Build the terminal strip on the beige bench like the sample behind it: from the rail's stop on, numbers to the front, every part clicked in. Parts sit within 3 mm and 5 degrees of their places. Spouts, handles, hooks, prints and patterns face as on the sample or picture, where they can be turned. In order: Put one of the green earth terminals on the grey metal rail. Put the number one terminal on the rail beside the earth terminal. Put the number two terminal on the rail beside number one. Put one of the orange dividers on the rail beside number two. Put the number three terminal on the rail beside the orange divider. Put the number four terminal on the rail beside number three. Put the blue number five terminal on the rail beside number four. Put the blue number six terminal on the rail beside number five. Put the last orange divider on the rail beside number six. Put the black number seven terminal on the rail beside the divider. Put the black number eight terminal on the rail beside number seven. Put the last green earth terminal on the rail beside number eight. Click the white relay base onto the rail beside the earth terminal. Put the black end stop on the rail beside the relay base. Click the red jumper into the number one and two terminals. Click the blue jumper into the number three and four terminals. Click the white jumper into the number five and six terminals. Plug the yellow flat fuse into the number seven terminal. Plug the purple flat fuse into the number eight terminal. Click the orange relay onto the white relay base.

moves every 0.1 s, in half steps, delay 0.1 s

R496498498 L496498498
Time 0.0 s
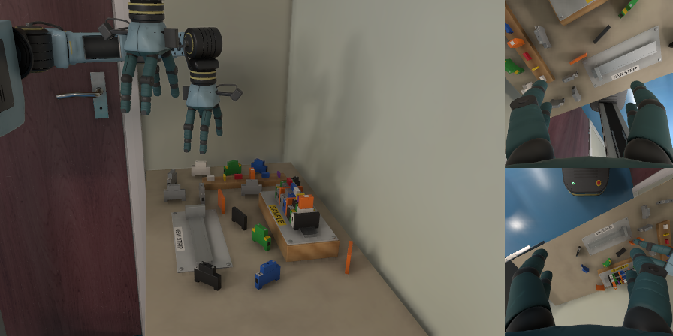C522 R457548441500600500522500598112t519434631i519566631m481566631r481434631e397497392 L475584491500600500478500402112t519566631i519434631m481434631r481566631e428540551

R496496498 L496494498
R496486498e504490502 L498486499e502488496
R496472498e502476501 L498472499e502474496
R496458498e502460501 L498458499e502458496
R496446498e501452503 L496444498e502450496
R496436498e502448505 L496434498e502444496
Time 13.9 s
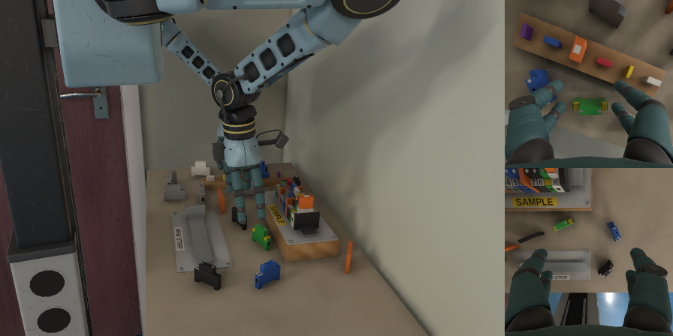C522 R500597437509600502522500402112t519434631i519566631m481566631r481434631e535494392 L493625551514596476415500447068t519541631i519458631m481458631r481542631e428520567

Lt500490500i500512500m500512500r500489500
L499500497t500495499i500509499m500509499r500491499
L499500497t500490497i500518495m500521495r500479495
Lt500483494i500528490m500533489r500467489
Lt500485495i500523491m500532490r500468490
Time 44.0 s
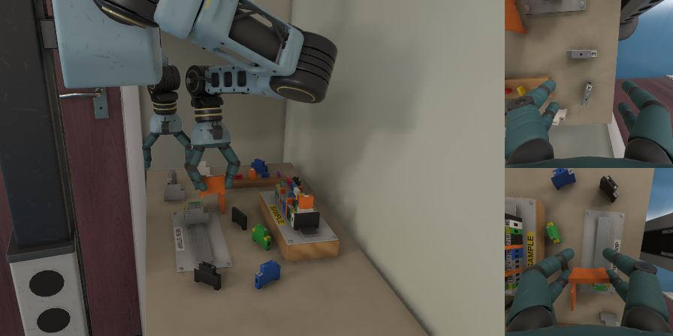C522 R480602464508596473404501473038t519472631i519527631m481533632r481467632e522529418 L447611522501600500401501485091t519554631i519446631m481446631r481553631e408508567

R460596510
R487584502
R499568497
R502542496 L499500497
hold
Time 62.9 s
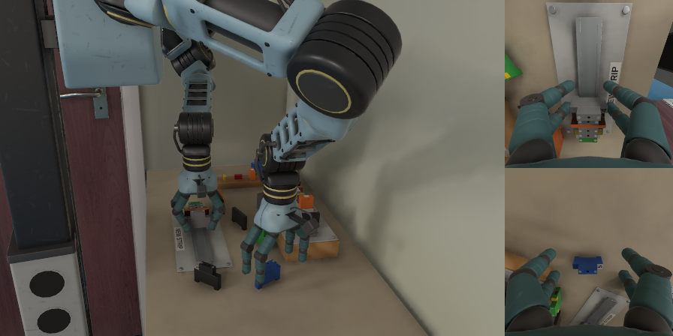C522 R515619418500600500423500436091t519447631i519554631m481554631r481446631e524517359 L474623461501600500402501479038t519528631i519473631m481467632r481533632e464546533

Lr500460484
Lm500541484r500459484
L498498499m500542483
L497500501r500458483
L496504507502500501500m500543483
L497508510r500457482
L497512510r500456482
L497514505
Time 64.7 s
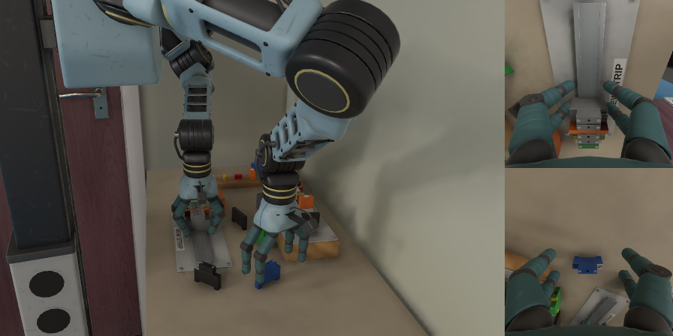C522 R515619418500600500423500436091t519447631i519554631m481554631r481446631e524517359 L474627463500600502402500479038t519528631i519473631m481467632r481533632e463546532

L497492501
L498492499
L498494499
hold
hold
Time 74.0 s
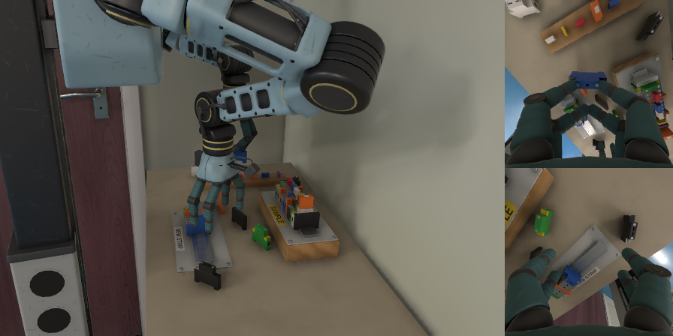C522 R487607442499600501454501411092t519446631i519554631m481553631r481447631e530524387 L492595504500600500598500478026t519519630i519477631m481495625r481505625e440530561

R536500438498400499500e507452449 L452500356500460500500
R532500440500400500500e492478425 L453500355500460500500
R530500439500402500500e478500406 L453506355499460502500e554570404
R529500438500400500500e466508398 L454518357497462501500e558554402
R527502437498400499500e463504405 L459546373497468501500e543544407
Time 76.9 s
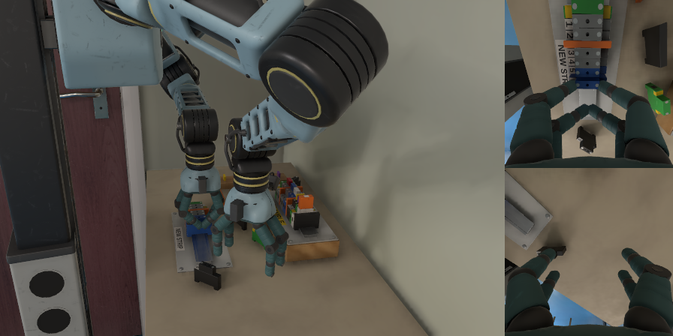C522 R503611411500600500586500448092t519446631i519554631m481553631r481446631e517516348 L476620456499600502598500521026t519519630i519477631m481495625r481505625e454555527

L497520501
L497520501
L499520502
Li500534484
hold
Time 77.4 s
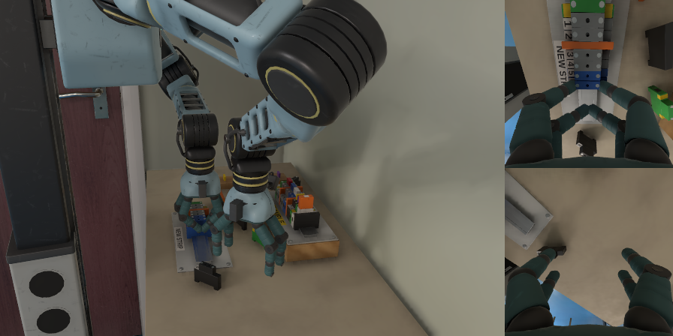C522 R502611411500600500586500448092t519446631i519554631m481553631r481446631e517515348 L476623456499600503598500521026t519519630i519477630m481495625r481505625e454556527

hold
L497504501
L497494501
L497492501
hold
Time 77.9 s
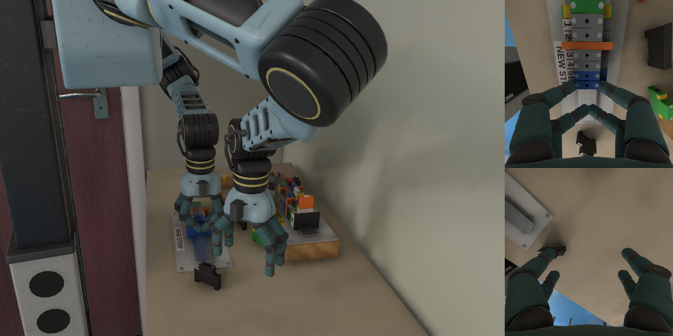C522 R503611411500600500586500448092t519446631i519554631m481553631r481446631e517516348 L476622456499600503598501521026t519518630i519476630m481495625r481505625e454556527

hold
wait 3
L498502499t500489496i500519494m500507496r500493496
L498504499t500501500i500501500m500499500r500499500
L498502499t500502500i500498500m500498500r500502500
L498496499t500504500i500496500m500496500r500504500
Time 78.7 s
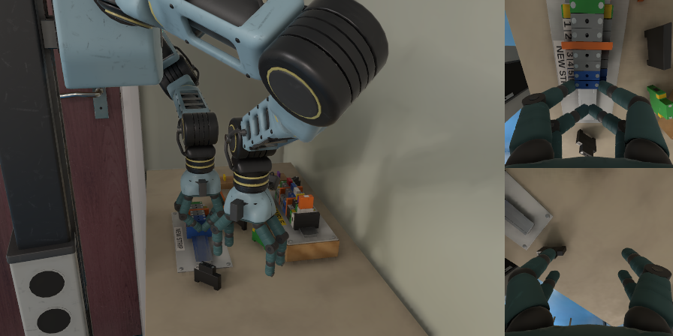C522 R503611411500600500586500448092t519446631i519554631m481553631r481446631e517516348 L476622456499600502598500521027t519519630i519476631m481494625r481506625e454556527

L498482499t500511501i500490500m500485503r500516503
L500466504500502500500t500526500i500476499m500470505r500531505
L504458527500514500500t500531501i500470500m500459506r500541506
L511456551500532500500t500523500i500479500m500466503r500534503
L519466574500558500500i500490500m500478501r500522501
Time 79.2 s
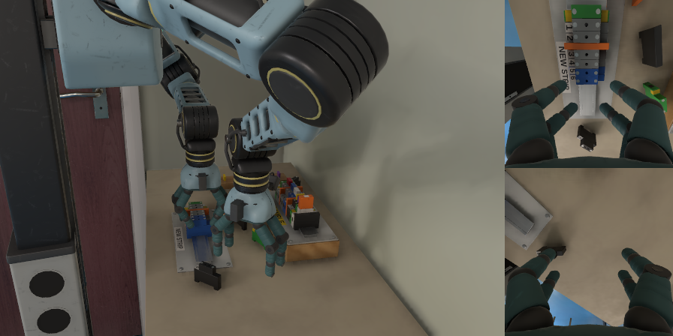C522 R503611411500600500586500448092t519446631i519554631m481553631r481446631e517516348 L477618457499600502598500519070t519543631i519456631m481469631r481531631e455555529

L524478586500580500500m500489499r500511499
L527488589500594500500t500501500
L528494588500598500500
L527496585499600502500
L526500582499600502500r500501500
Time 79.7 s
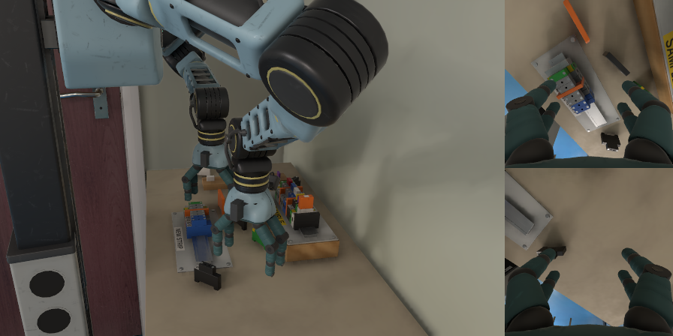C522 R503611411500600500586500448092t519446631i519554631m481553631r481446631e517516348 L482613474501600501593500463091t519554631i519447631m481447631r481553631e457542544

L524502581499600502500
L523504580500598500500
L520508577500584500500
L517516570500568500500
L511526551500542500500
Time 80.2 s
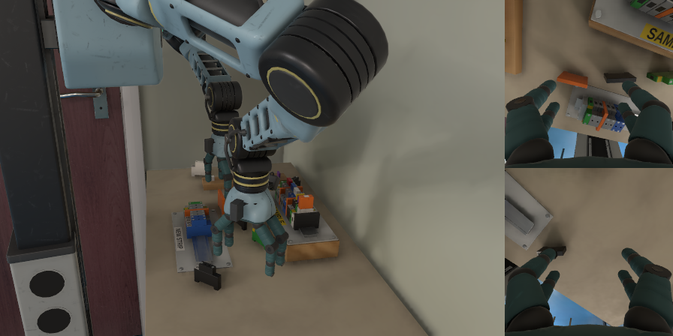C522 R503611411500600500586500448092t519446631i519554631m481553631r481446631e517516348 L487613490500600500550500413091t519554631i519447631m481447631r481554631e455530555

L506532531500522500500e498494504
L500526513e504500497
hold
hold
hold
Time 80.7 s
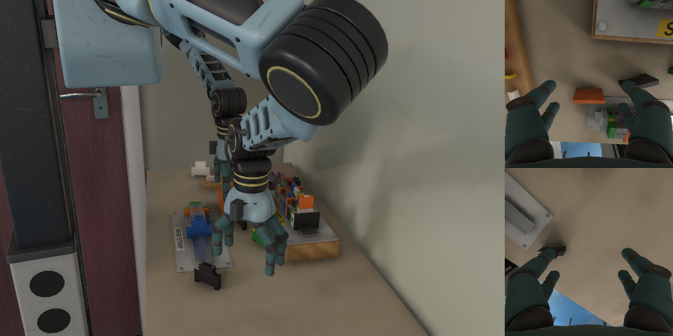C522 R503611411500600500586500448092t519446631i519554631m481553631r481446631e517515348 L489619499500600500526500404091t519554631i519447631m481447631r481554631e454528556

hold
hold
L498518499t500488500i500512500m500512500r500488500
L498534499t500487500
L498542499t500488500i500511500m500512500r500488500
L498536499t500488500i500511500m500512500r500489500
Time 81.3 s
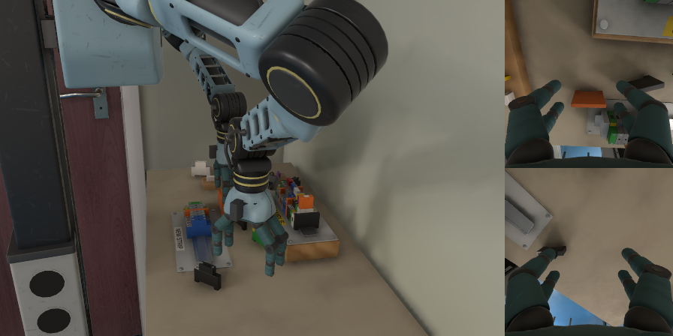C522 R503611411500600500586500448092t519446631i519554631m481553631r481446631e517515348 L489622499500600500527500404072t519544631i519455631m481455631r481545631e454529556

L498524499t500488500i500512500m500512500r500488500
L497514501t500488500i500512500m500512500r500488500
Lt500495500i500511500m500506500r500489500
Lt500496500i500505500m500499500r500501500
Li500503499m500504499r500497499
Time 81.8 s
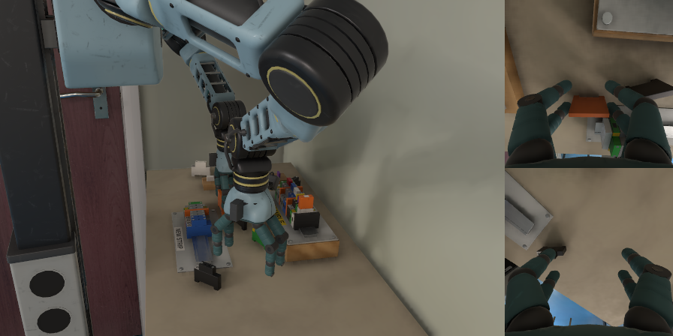C522 R503611411500600500586500448092t519446631i519554631m481553631r481446631e517515348 L489626499500600500527500404044t519530631i519470631m481465631r481535632e455532554

Lt500491498i500512497m500515497r500486497
Lt500485496i500522493m500527494r500474494
Lt500483494i500526491m500531491r500469491
L498498499t500492497i500513495m500524494r500475494
L498484499t500511503i500485504m500507500r500492500
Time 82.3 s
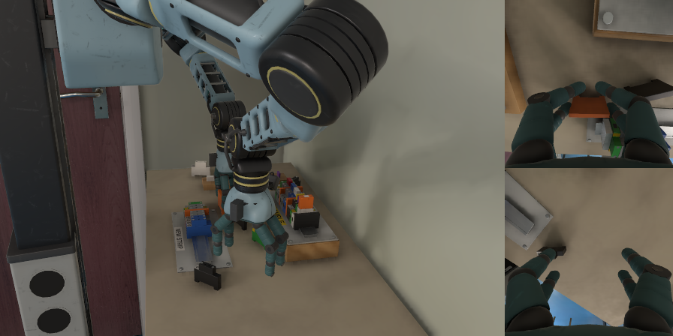C522 R503611411500600500586500448092t519446631i519554631m481553631r481446631e517515348 L489627499500600500527500404006t519514627i519491625m481467631r481534631e455532554

L498464499i500479507m500508500r500491500
L498436499t500512504m500509500r500489500
L496416498500502500500m500511499r500487499
L494396481500516500500m500513499r500486499
L491388461500534500500m500514498r500485498
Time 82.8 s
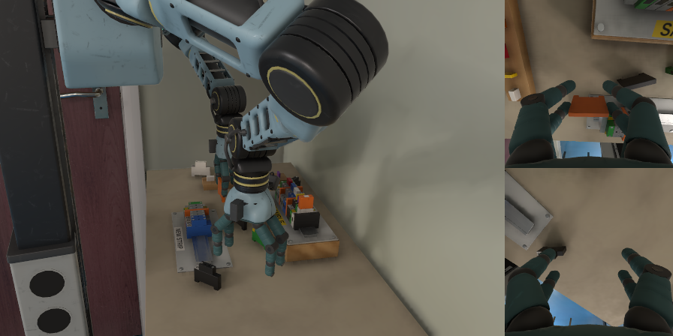C522 R503611411500600500586500448092t519446631i519554631m481553631r481446631e517515348 L489615498501600500526500403037t519527631i519473631m481466632r481534632e454528557

L487406436501560503500m500516498r500484498
L481434417501582503500m500517498r500483497e565482467
L478462402501598503500m500518497r500482497e581490451
L474480397500602500500m500520497r500481496
L472492396500602500500m500521496r500480496
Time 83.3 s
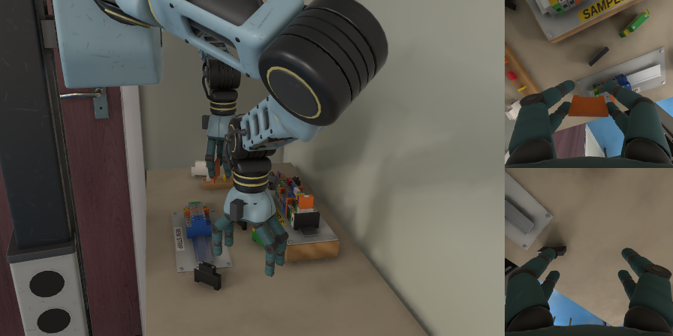C522 R503611411500600500586500448092t519446631i519554631m481553631r481446631e517516348 L486599483500600500474500403038t519527631i519473631m481466632r481534632e463522554

L468500399500602500500m500522495r500479495
L467508401499602502500m500523495r500477495
L465520404499602502500m500524494r500476494
L466544411497594501500m500525494r500475494
L468570424498584499500m500526493r500474493
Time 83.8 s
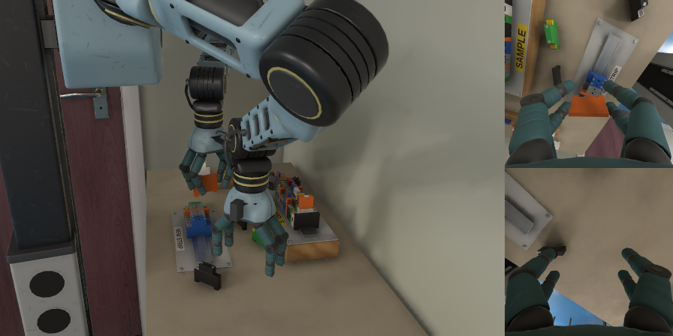C522 R503611411500600500586500448092t519446631i519554631m481553631r481446631e517516348 L480601461500600501414500449038t519527631i519473631m481466632r481533632e479524536

L477588449498556499500m500527493r500473493
L486592475m500528492r500472492
L494580494m500529491r500471491
L496562503m500530491r500470491
L498536504m500531490r500469490
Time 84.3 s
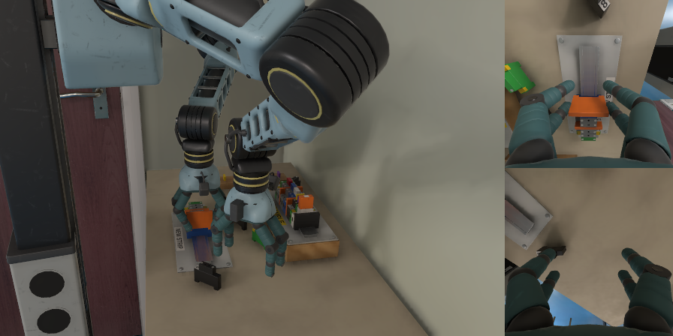C522 R503611411500600500586500448092t519446631i519554631m481553631r481446631e517516348 L476619452500600501402500479038t519527631i519473631m481466632r481533632e482531521

L499516502m500532490r500468490
Lm500533489r500467489
Lm500534488r500467488
Lm500535488r500466488
L496500503m500536487r500465487
L496502507496500500500m500537487r500464487
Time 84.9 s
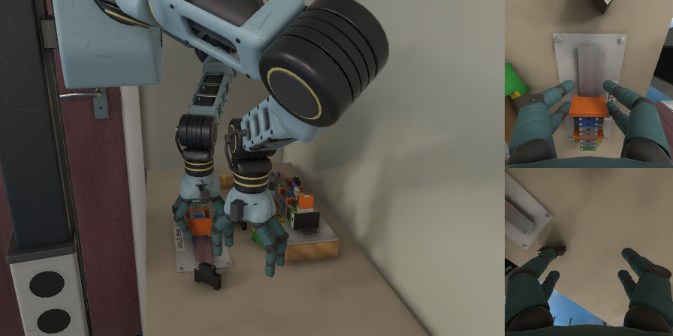C522 R503611411500600500586500448092t519446631i519554631m481553631r481446631e517516348 L477622452500600500402500478038t519527631i519473631m481467632r481533632e481534521

L495504513494500499500m500538486r500463486
L495508513m500538485r500462485
L497512510m500539485
L495516504m500540484r500461485
L497518501m500541484r500460485
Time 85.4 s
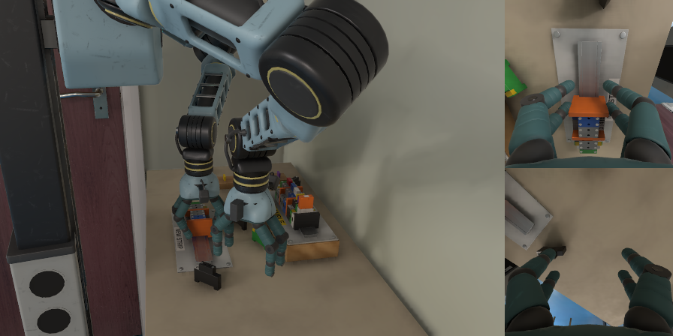C522 R503611411500600500586500448092t519446631i519554631m481553631r481446631e517516348 L476624454501600498402500478038t519527631i519473631m481467632r481533632e480534523

L497522501r500460484
L497526501m500542483r500459484
Lr500458484
Lm500543483r500458484
L498514504m500544483r500457483
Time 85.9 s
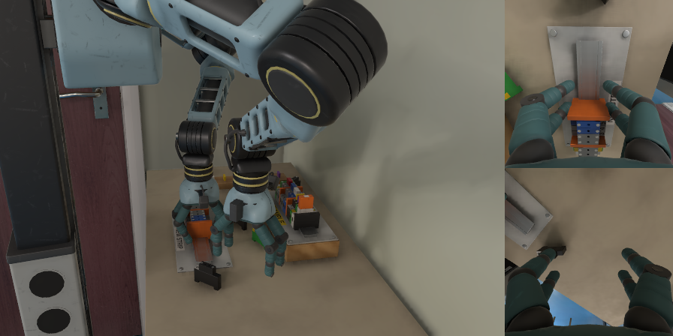C522 R502611411500600500586500448092t519446631i519554631m481553631r481446631e517515348 L476626454501600498402500478038t519527631i519473631m481467632r481533631e479535522

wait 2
L498502504
L498494504
L498494504
hold
L497496501
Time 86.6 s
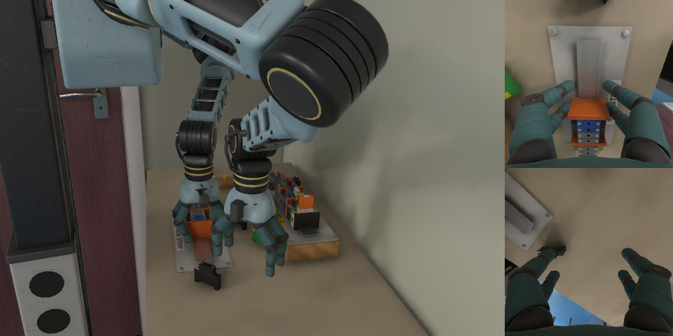C522 R503611411500600500586500448092t519446631i519554631m481553631r481446631e517516348 L476626454501600498402500478038t519527631i519473631m481467632r481533632e479535523

hold
hold
L497500501t500514500i500487500m500532489r500467489
L497504501t500526500i500475500m500520496r500479496
L497500501t500525500i500475500m500515499r500484499
L497494501m500512499r500488499
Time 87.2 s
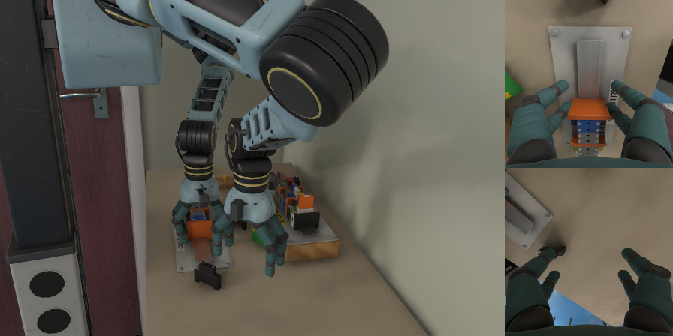C522 R503611411500600500586500448092t519446631i519554631m481553631r481446631e517515348 L476626454501600498402500478069t519544632i519459632m481466632r481534632e479535523

L499482502m500508500r500492500
L501466503m500505500r500496500
L507440513500498500500m500501501r500499501
L515424526500494500500m500497501r500502501
L539424558502486501500m500493500r500505500
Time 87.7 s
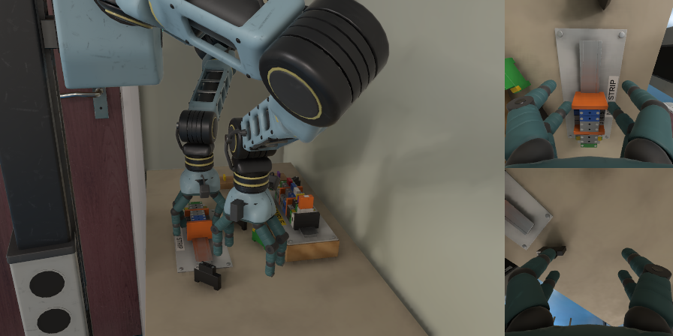C522 R503611411500600500586500448092t519446631i519554631m481553631r481446631e517515348 L477619455501600497403500478091t519554631i519447631m481466633r481537633e480532524

L562438588502478501500m500485499r500511499
L579458611502470501500m500483498r500515498
L587478622502464501500m500486498r500514498
L588492627502462501500
L588498627502462501500
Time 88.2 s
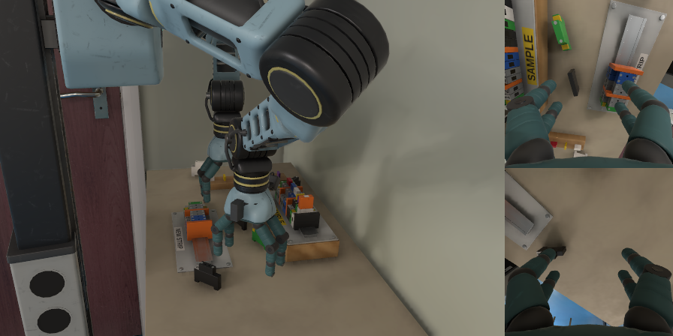C522 R503611411500600500586500448092t519446631i519554631m481553631r481446631e517515348 L492609475500600498409500459091t519554631i519447631m481449632r481550632e477520541

L590498628503462499500
L588500627503460499500
L588500627503460499500m500499500
L588502627502462501500
L588504627502464501500
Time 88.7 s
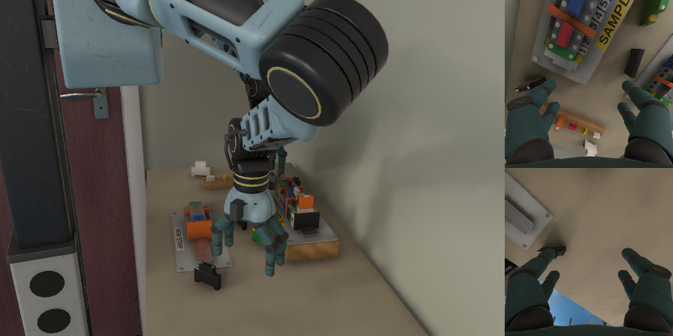C522 R503611411500600500586500448092t519446631i519554631m481553631r481446631e517515348 L512609503500600499424499434091t519554631i519447631m481447631r481553631e469515552

L586510623503466499500
L572524607501472498500
L556538585501482498500
L534546550501490498500
L514546524
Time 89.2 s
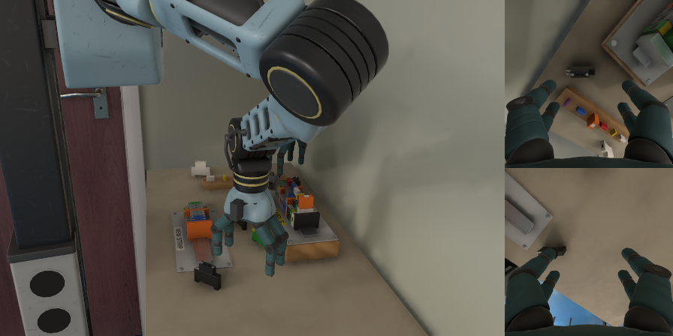C522 R503611411500600500586500448092t519446631i519554631m481553631r481446631e517515348 L528614527499600499440499420091t519554631i519446631m481446631r481553631e468517552

L502532505
L498516499
hold
hold
hold
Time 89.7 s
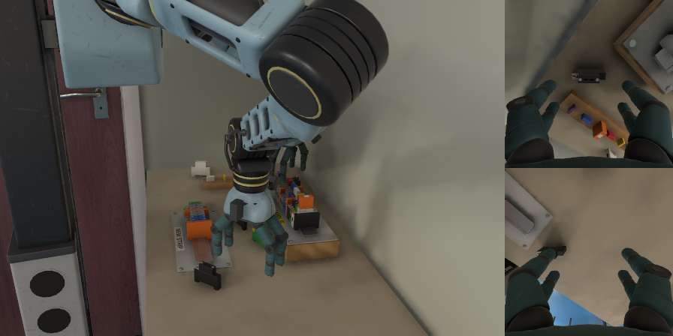C522 R503611411500600500586500448092t519446631i519554631m481553631r481446631e517515348 L530619528500600499441499419091t519554631i519446631m481446631r481553631e469521549

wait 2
L498500499t500489500i500511500m500511500r500489500
L500504500
L500508500503502499500t500489500i500511500m500511500r500489500
L500510500t500489500i500511500m500511500r500489500
L498512499t500489500i500511500m500511500r500489500
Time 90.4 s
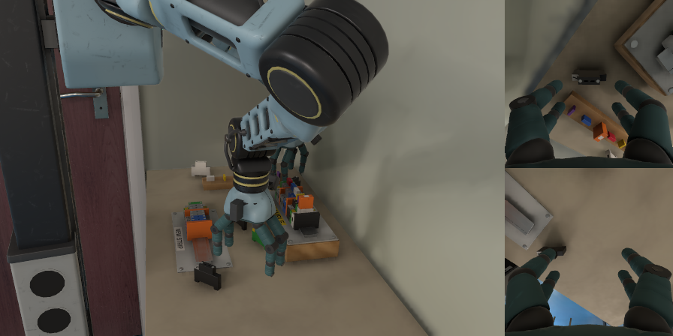C522 R503611411500600500586500448092t519446631i519554631m481553631r481446631e517516348 L530620528500600500440500420070t519543631i519457631m481456631r481543631e470521548

L498512499500500500500t500489500i500511500m500511500r500489500
L498512499t500488500i500512500m500512500r500488500
L498510499t500488500i500512500m500512500r500488500
Lt500487500i500513500m500512500r500487500
Lt500488499i500513499m500513499r500487499
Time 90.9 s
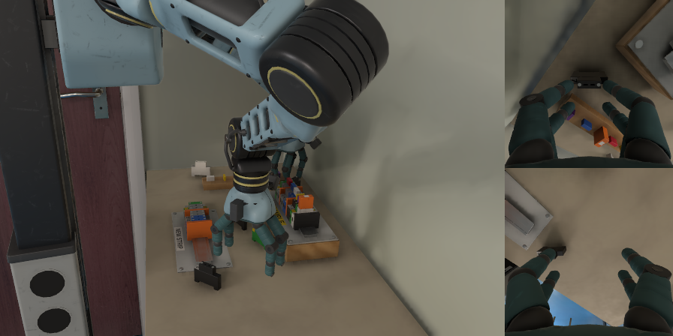C522 R503611411500600500586500448092t519446631i519554631m481553631r481446631e517515348 L530623528500600500440500420036t519525632i519473632m481472632r481527632e470523547

Lt500494499i500506499m500508499r500494499
Lt500500499i500501499m500506499r500494499
Lt500497499i500504499m500501500r500498500
L497496501t500488496i500518494m500513495r500486495
L497482501t500480492i500530487m500525488r500475488
L497462501t500475489i500538481m500531482r500469482
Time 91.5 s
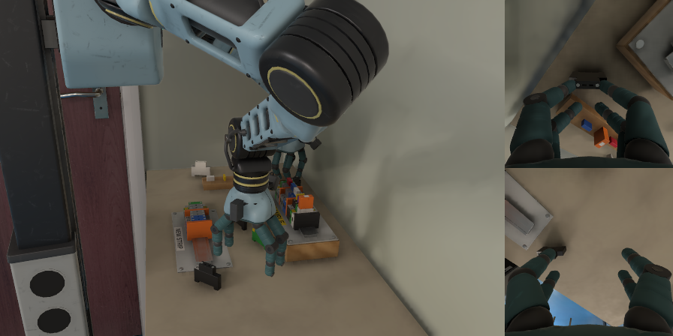C522 R503611411500600500586500448092t519446631i519554631m481553631r481446631e517516348 L530623528500600501440500420028t519520631i519476632m481483630r481516630e470523547

L498436499m500522487r500478487
L496412495500498500500r500482489
L487392482500490500500t500477490i500537482m500518490
L477384463500476500500t500478490r500483490e486438531
L461402433499452502500e488446523
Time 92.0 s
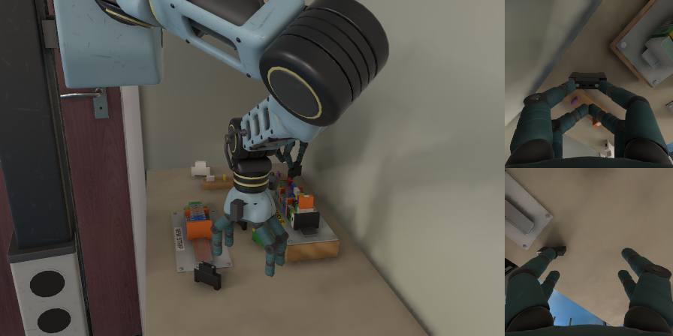C522 R503611411500600500586500448092t519446631i519554631m481553631r481446631e517516348 L530609527501600501442501419026t519519630i519477631m481494626r481505626e468515552

L450432412499430502500
L439464399499412502500t500478491i500536483m500517490r500483490
L435484397499402502500
L432496395500396500500
L429500396499394502500
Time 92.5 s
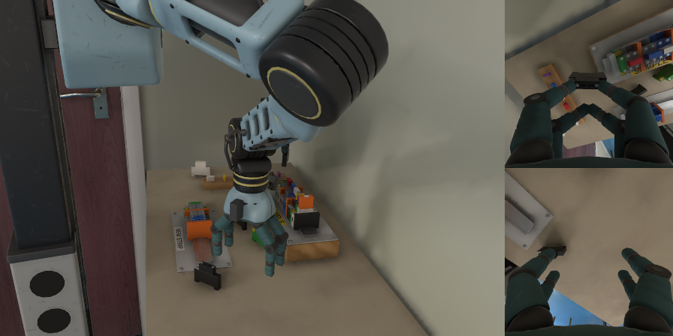C522 R503611411500600500586500448092t519446631i519554631m481553631r481446631e517516348 L519595510500600501489501401026t519519630i519476631m481495626r481505626e467508555

L427500395498394499500t500479492i500535484m500516491r500484491
L426498397498394499500
L423500395500394500500
L419500393499394502500t500479491e529540459
L417500392499394502500
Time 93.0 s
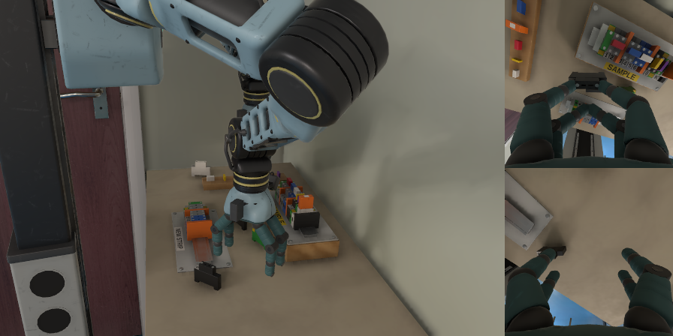C522 R503611411500600500586500448092t519446631i519554631m481553631r481446631e517516348 L504595487500600501562501422026t519519631i519477631m481494626r481505626e470514550

L417502389498394499500i500534484m500515491r500485491
L417506389498392499500
L418516387498396499500t500480492i500533485m500515492
L424544393497412501500
L434572403500432500500
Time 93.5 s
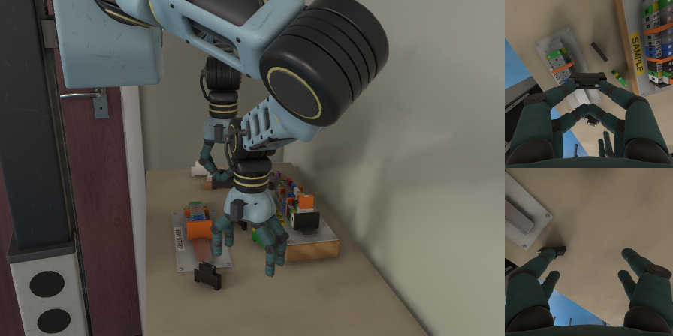C522 R503611411500600500586500448092t519446631i519554631m481553631r481446631e517515348 L486596463500600501599500490026t519519631i519476631m481494626r481505626e476527537

L454592434500460500500
L475596466
L490584493498494499500
L496566503
L499540506
